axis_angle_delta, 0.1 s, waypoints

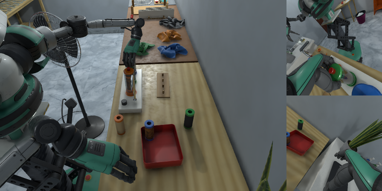R 421 -251 304, 0 0 -100, 100 0 0, 96, tips 15 -12 123, 21 106 124, 4 106 125, -13 107 122, -28 104 102. L 425 479 186, -1 0 -100, 48 88 -1, 50, tips 14 -15 124, 21 -81 125, 4 -79 125, -13 -77 122, -28 -79 109. Base. Camera 532 -521 806, -3 75 -66, 100 0 -4

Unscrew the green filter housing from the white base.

right position: -0.1 -0.1 0.0; thumb: 0.0 0.0 0.0
left position: -0.1 -0.1 -0.1; rotation: 0.02 0.00 1.00 21.7; gripper: 3.5; thumb: 0.7 -5.3 -2.3; index: -0.2 3.5 -1.0; middle: 0.1 1.8 -0.5; ring: 0.0 0.5 0.0; little: 0.0 0.5 0.0
base: 0.0 0.0 0.0
